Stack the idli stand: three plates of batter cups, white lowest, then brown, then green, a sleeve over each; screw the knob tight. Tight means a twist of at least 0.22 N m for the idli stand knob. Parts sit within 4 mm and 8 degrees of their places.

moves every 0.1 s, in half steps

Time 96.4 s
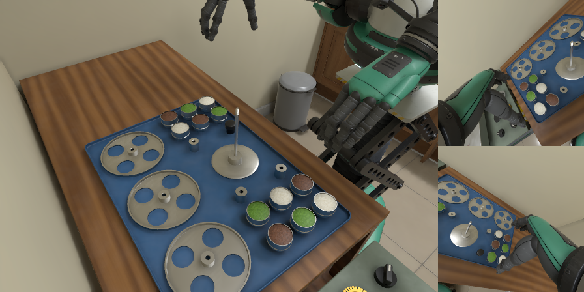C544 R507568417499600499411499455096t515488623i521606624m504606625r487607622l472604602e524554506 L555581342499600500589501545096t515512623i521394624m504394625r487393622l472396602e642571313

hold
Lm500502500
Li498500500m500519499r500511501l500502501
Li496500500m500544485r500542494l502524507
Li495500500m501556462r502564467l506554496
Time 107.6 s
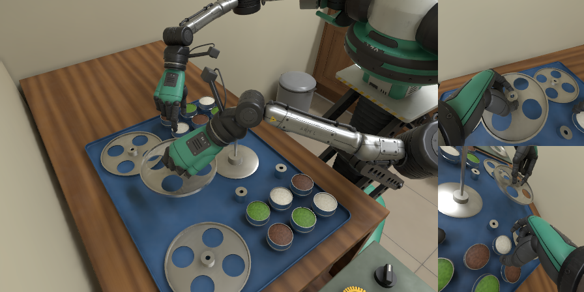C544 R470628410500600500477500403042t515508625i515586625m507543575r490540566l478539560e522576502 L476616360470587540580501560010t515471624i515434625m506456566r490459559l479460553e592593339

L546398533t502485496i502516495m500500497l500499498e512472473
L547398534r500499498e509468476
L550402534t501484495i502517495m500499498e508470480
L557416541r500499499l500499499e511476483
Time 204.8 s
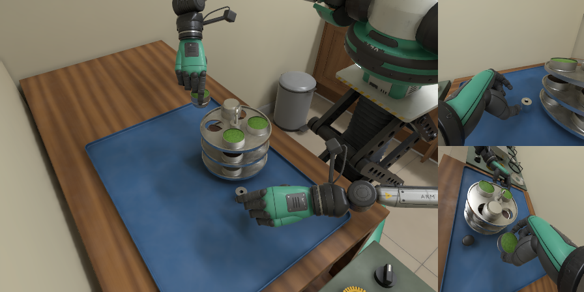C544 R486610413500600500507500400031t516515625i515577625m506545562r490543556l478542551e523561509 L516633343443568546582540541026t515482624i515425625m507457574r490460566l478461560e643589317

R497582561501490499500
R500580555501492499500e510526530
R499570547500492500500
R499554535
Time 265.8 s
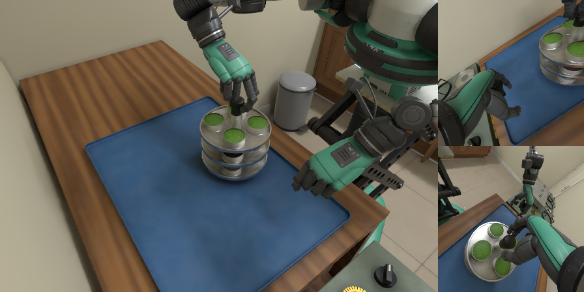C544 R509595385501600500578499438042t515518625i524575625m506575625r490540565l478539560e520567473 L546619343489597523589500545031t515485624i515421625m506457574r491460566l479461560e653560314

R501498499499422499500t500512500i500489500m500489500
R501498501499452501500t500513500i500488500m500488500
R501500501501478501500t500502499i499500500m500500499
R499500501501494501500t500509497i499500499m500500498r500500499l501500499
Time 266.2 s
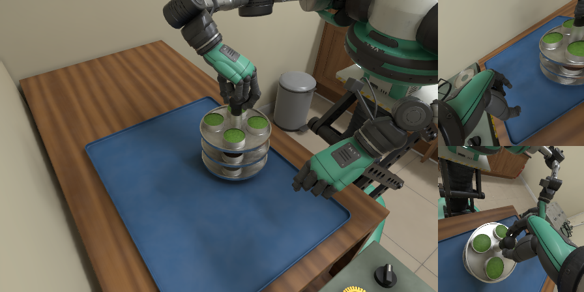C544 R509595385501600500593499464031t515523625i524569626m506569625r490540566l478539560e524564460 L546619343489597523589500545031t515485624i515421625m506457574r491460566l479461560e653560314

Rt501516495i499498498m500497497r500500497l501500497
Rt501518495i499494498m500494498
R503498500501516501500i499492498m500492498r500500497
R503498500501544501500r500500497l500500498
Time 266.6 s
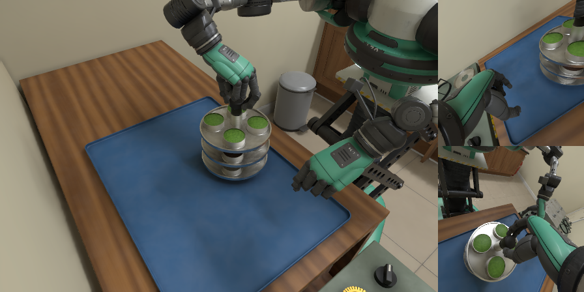C544 R509595385500600501590500456028t515526624i524569625m506569625r490540563l479539557e524565461 L546619343489597523589499545031t515485624i515421625m506457574r491460566l479461560e653560314

R500498500500574500500l500500498e476506588
R500500500499598501500r500500497l500500498
R500500500500610503500r500500497l500501498
R499500499500612500500
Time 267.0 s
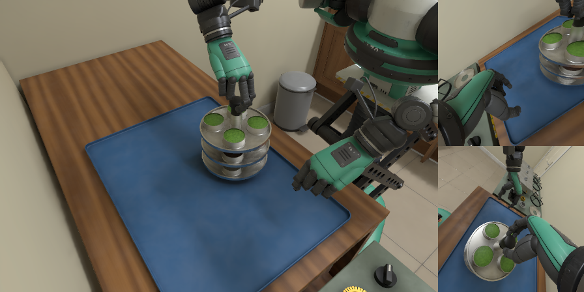C544 R509595385500600501538501407028t515526624i524569625m506569625r491540559l479540554e520566481 L546619344489597523589500545031t515485624i515421625m506457574r491460566l479461560e653560314

R499500499500608500500r500501498l500501498
R499498499500606500500e504460545
R499500499500604500500
R499498499501604501500r499501498l500501498
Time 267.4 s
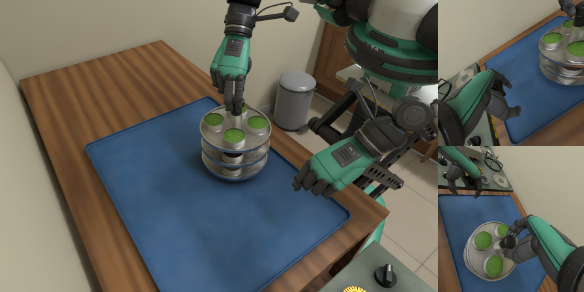C544 R509595385501600500462500408028t515526624i524569625m506569625r491541558l479541553e520559492 L546619344489597523589500545031t515485624i515421625m506457574r491460566l479461560e653560314

R497498500501606501500
R496498499501610501500e506460445
R496498499501610501500t501512497i499495499m500495498r500501500
R497498500500590503500t500504500i500498500m500498500r500500501
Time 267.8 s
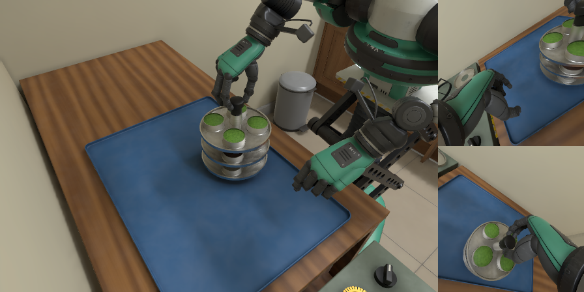C544 R509595385500600500408500461029t515525624i524568625m506569625r490542556l478542551e521551481 L546619343489597523589500545031t515485624i515421625m506457574r491460566l479461560e653560314

R497498500501560501500t500499500i500501500m500501500l500500501
R497498500501506499500i500502500m500502500e503492494
R499500501500454497500t501502499i500501500m500501500
R500500503499416499500t501502499i500501500m500501500
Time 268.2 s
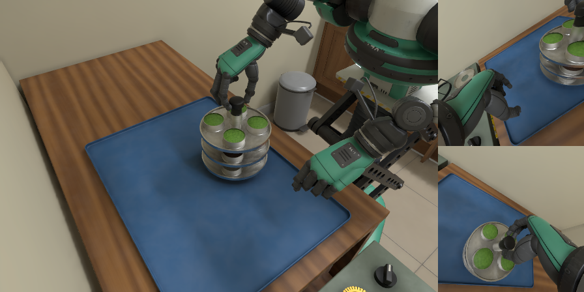C544 R509595384500600500408500462033t516522625i524570625m506570625r490541557l478542552e522550480 L546619343489597523590500545031t515485624i515421625m506457574r491460566l479461560e653559314

R500500503499394499500t500499499i500504500m500504500
R499500501499390499500t499497500e494534558
R500500500499392499500t499496500
R501498499499394499500i500502500m500502500r500500502l501498502
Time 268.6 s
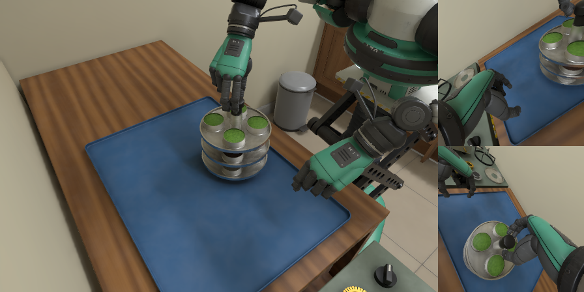C544 R509595385500600501470501405039t515520624i524574625m506574625r490541557l478542552e520557491 L546619344489597523589500545031t515485624i515421625m506457574r491460566l479461560e653560314

R500498500497394497500r500500504l500499502
R500500500497392497500r500499503l501498505
R500500500497388497500r500498504e499526435
R500498497499386499500r500498503l500500503
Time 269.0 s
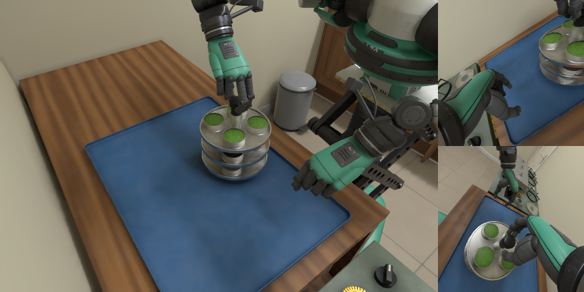C544 R508595385500600500549500413041t515519624i524574625m506575625r490540562l479539557e519565484 L546619344489597523589500545031t515485624i515421625m506457574r491460566l479461560e653560314

R500498497499386499500r500500505l500500503
R501500499499402499500t500506501i500495501m500495501
R503500500499426499500t500511501i500489501m500489501
R501498501500472500500t500511500i500489500m500489500
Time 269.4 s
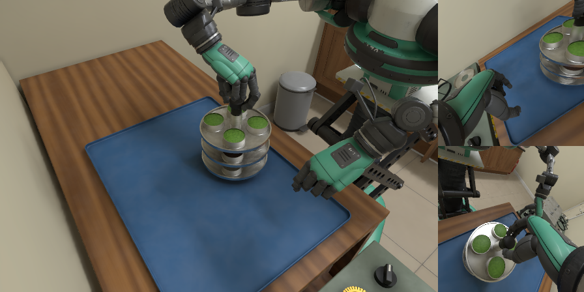C544 R509595384501600499591499458030t515524625i524569626m506569626r490540566l478539559e523565463 L546619343489597523589499545031t515485624i515421625m506457574r491460566l479461560e653560314

R500498503501528501500t500502499i499498499m500499499e491496533
R497500503503574503500t500509497i499498498m500499498r500500499l501500499
R497500503501600501500t502516496i498495498m499495497r500500497l501500497
R499500501500592500500t502517496i499492498m499492497e486498592
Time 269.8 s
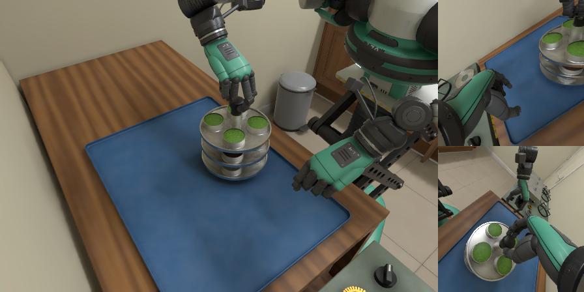C544 R508595385500600501563501423029t514526624i524570625m506570625r490540565l479539558e520566476 L546619344489597523589500545031t515485624i515421625m506457574r491460566l479461560e653559314

R500498500499564501500i499490498m500491497r500500497
R501498499499546501500m500490497r500500497l500500498
R501498499500538500500l500500498
R500500500500536500500m500492498r500500497l500501498
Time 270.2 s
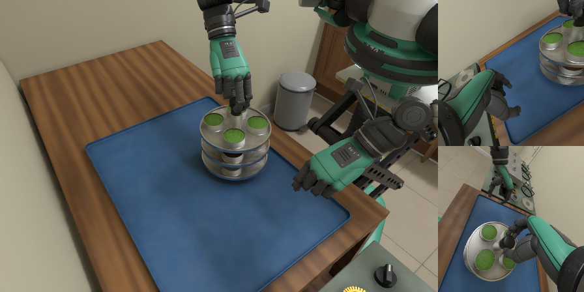C544 R509595385500600500525500403028t514525624i524568625m506569625r490540561l479540555e519564486 L546619343489597523589500545031t515485624i515421625m506457574r491460566l479461560e653560314

R500500500500536500500
R499498501500550500500t503517496r500501497l500501498
R500500500501574501500e505466527
R500500500501592501500
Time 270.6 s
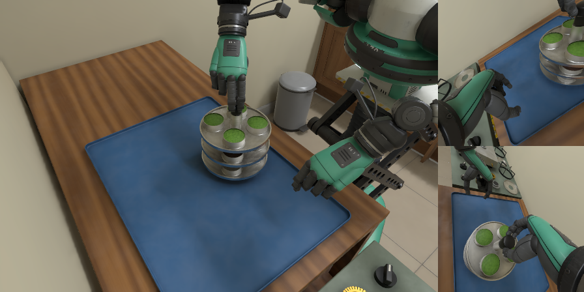C544 R509595385500600501489501401028t515525624i525568625m507569625r490541558l479541553e520560491 L546619343489597523589499545031t515485624i515421625m506457574r491460566l479461560e653560314

R500500500501600501500m499492497r500501498l500501498
R500500500500604500500
R500498500499608501500e506462450
R499498499500610503500t502513496i498493498m500494498r500501499
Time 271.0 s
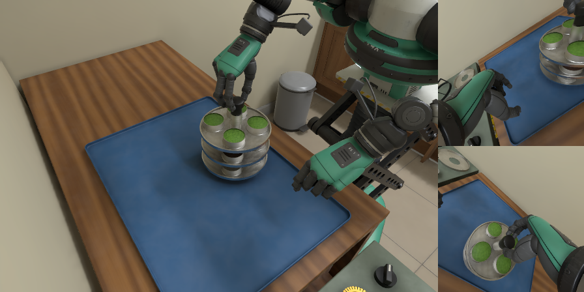C544 R509595385501600500417500444028t515525625i525568625m506568625r490541556l478542551e521552486 L546619343489597523589499545031t515485624i515421625m506457574r491460566l479461560e653560314

R499498499501592501500t501505499i499497500m500498500r499500500e511470428
R499498499501564501500t499500500i500501500m500501500r500500501l500500501
R499498499500512500500t500499500i501502500m500502500
R499498501501458499500t501501500i500501500m500501500
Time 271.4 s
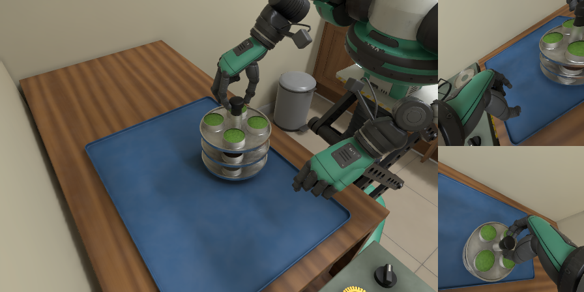C544 R509595384500600500405500469032t514522625i525569625m506569625r490541557l478542552e522548477 L546619343489597523590500545031t515485624i515421625m506457574r491460566l479461560e653559314

R500500503500418497500t501501500i500501500m500501500
R500502503500396497500t500499500i500504500m500504500e491526572
R499500501499390499500t500495500i500506500m500506500r500500502l501498502
R500500500499392499500l500499503
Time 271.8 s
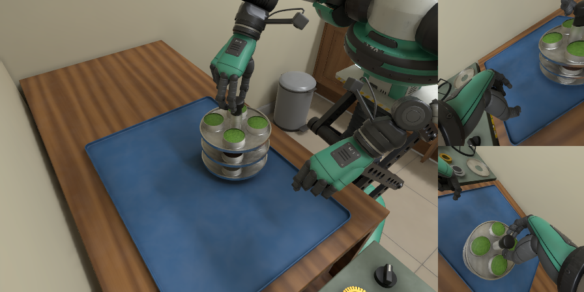C544 R509595385500600501442501418036t515521625i525573625m506573625r490541558l478541552e521553490 L546619344489597523589499545031t515485624i515421625m506457574r491460566l479461560e653560314

R501500499497396497500t500497500r500499506l501497504
R499500499497398497500i499501500l501498503
R499498499497396497500i499500500l501498503
R500500500497392497500r500500502l500500502e498530442
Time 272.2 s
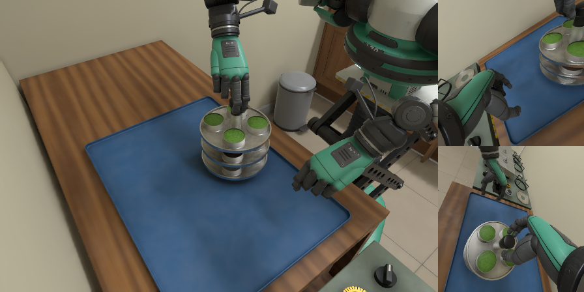C544 R509595385500600501525501403042t515518625i524576625m506575625r491540563l479538557e520562488 L546619344489597523589500545031t515485624i515421625m506457574r491460566l479461560e653560314

R501500499499388499500r500500502
R501498499499386499500l500500501
R501500499499396499500t500506500i500495500m500495500r499500502l500500502
R501498499499420499500t500512500i500489500m500489500
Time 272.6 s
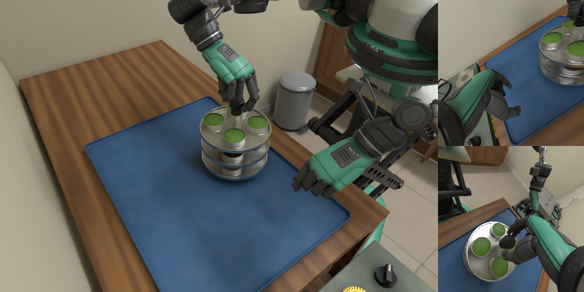C544 R508595385501600500586499449037t515521625i524573626m506573625r490540566l479538559e521565468 L546619343489597523589500545031t515485624i515421625m506457574r491460566l479461560e653560314

R503498500500448500500t500513500i500488500m500488500
R501498501501476501500t500502500i500499500m500499500
Rt500508497i499499498m500500498r500500499l500501499
Rt501515495i499496498m500497497r500500497l501500497
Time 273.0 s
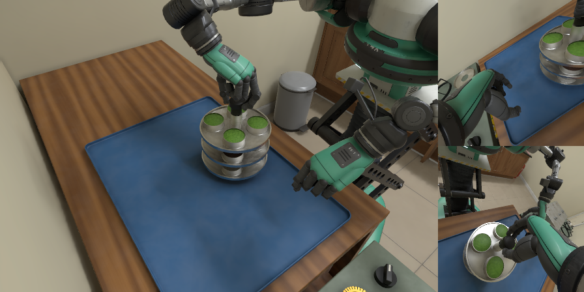C544 R509595385500600500593500464031t515524625i524570626m506569626r490540566l478539560e524564460 L546619343489597523589500545031t515485624i515421625m506457574r491460566l479461560e653560314

Rt501518494i499493498m500494497l501501497
R501498501500514500500t501516496r500500497e493496519
R501498501500540500500t501516496i499491498m500492498r500500497l501501497
R500498500500570503500
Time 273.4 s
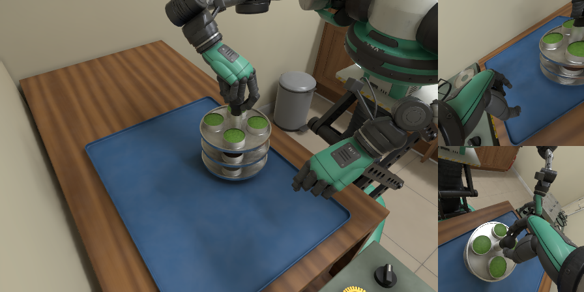C544 R508595385500600500584500446028t515526624i524569625m506569625r490540562l479540556e523564464 L546619343489597523589500545031t515485624i515421625m506457574r491460566l479461560e653559314

R499498501500594503500r500500497e478504606
R499498501500606500500r500501497l500500498
R499500501500610500500
R499500501499608501500e500468572
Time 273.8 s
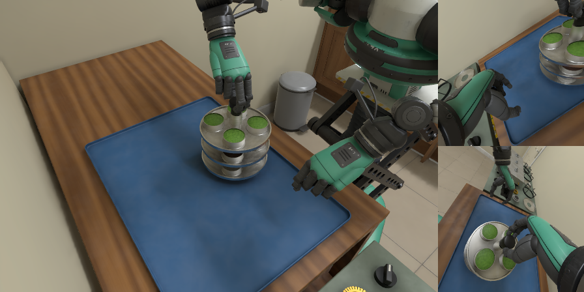C544 R509595385500600501522501402028t515526624i524569625m506569625r490541559l479540553e519564485 L546619343489597523589500545031t515485624i515421625m506457574r491460566l479461560e653560314

R499498501499606501500r500501497l500501498
R500498500500604500500
R499498499500604500500
R497498500501604501500e507454473
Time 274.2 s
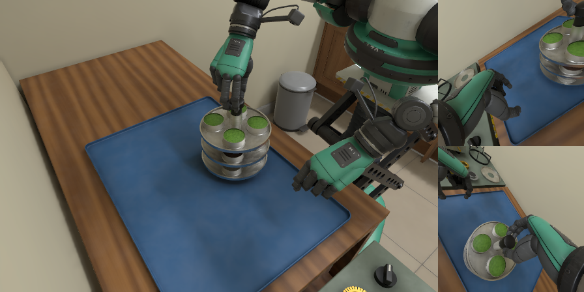C544 R509595385500600500448500415028t515526624i524569625m506569625r490542556l478541551e521555492 L546619343489597523589500545031t515485624i515421625m506457574r491460566l479461560e653560314

R497498500501608501500r500501499l500501499
R497498500501608501500t501514497i499493499m500494499
R497498500501590501500t500505499i500498500m500498500l501500500e510472432
R497498500500564500500t499500500i500501500m500501500r500499501l500499501
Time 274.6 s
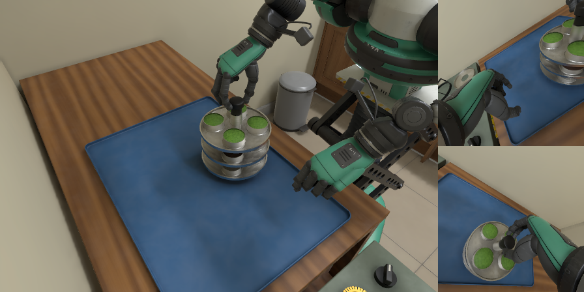C544 R509595385500600500407500463029t516524625i524568625m506568625r490543556l478542551e522547480 L546619343489597523589500545031t515485624i515421625m506457574r491460566l479461560e653560314

R499498501500512500500t500499500i500502500m500502500
R499498501500458500500t500502500i499500500m500500499
R499500501500418497500i500501500m500501500e491518561
R500502503500396497500t500500499i500503500m500503500
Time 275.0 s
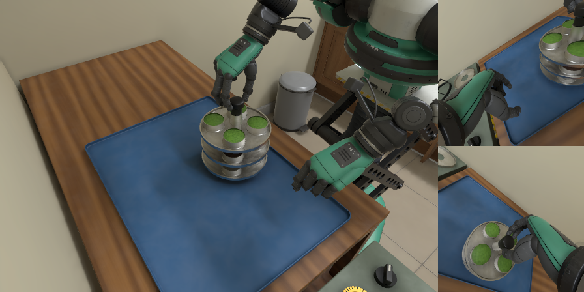C544 R509595385500600501422501438032t516523625i524570625m506569625r490541557l478541552e522549484 L546619344489597523590500545031t515485624i515421625m506457574r491460566l479461560e653560314

R500500500499390499500t500495499i500507500m500506500r500499502l501500502
R501502499497392497500t499494499i500506500m500505500r500500504l501498503
R500500497497396497500t499496500i500503500r500499503l501499505
R500498497497396497500r500499506l500499503
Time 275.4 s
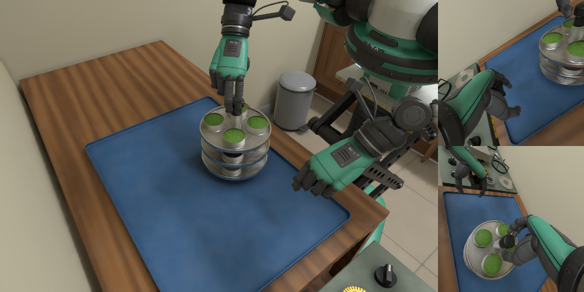C544 R508595385500600502488502401043t515518624i524576625m506575625r490541560l479539555e520557491 L546619343489597523589500545031t515485624i515421625m506457574r491460566l479461560e653559314

R501498499497394497500i500499500l500500502
R500498500497390497500r500500504l500500502e497530439
R500500500497388497500
R501498499497386497500r500500502
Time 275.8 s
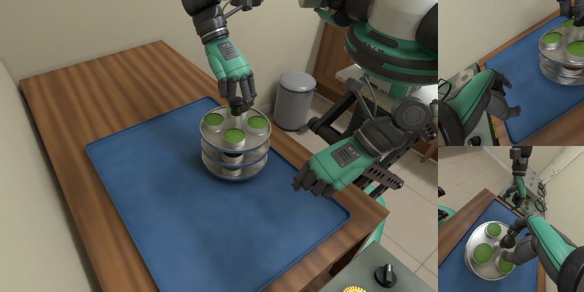C544 R508595385500600500564500424042t515518624i524576625m506575625r490540565l478539558e520564479 L546619344489597523589500545031t515485624i515421625m506457574r491460566l479461560e653560314

R501498499499400499500t500506500i500495500m500495500l501500502
R501498499499424499500t500511500i500489500m500490500e524486412
R501500501500468500500t500512500i500488500m500489500
R501500501501522501500t500502500i500497500m500499500
